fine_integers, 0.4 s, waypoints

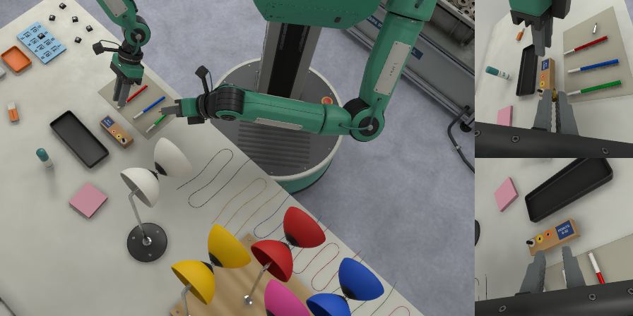R 320 -505 94, 62 -21 -75, -69 -59 -41, 23. L 361 -357 134, -10 -82 -57, -48 54 -69, 7. Camera 1059 -175 1437, -41 2 -91, -9 99 6
31985,-50451,9370,-24924,13508,-10454,2344,36070,-35717,13382,5693,-24676,12471,656

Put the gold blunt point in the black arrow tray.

34162,-48333,13197,-19463,16149,-6472,2344,36050,-35732,13399,5694,-24684,12465,37
